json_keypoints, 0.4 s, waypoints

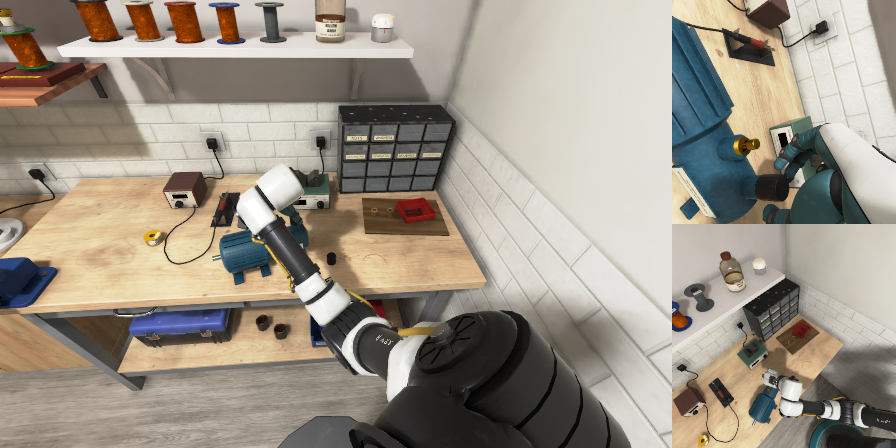R 534 -399 965, -7 -41 -91, 98 -18 0, 36, tips 15 21 124, 24 72 125, 6 72 125, -10 40 66, -22 39 59. Base. Head -46 42. Camera 64 -66 1465, 50 -53 -68, -72 -70 2
{"arm": {"points": [542.6, -349.8, 1073.7, 506.4, -394.4, 964.7, 561.5, -404.4, 964.8], "thumb": [14.8, 21.2, 124.3], "index": [23.9, 72.2, 125.5], "middle": [6.4, 72.1, 125.1], "ring": [-10.0, 40.1, 65.7], "little": [-21.6, 38.9, 59.3]}, "base": [0.0, 0.0, 0.000], "head": [-0.799, 0.728]}

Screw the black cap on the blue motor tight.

{"arm": {"points": [548.0, -316.8, 1048.8, 506.8, -391.1, 959.5, 561.5, -400.6, 959.5], "thumb": [15.3, 21.0, 124.5], "index": [23.9, 71.6, 125.4], "middle": [5.9, 72.2, 125.6], "ring": [-10.0, 40.2, 65.8], "little": [-21.3, 38.9, 59.3]}}
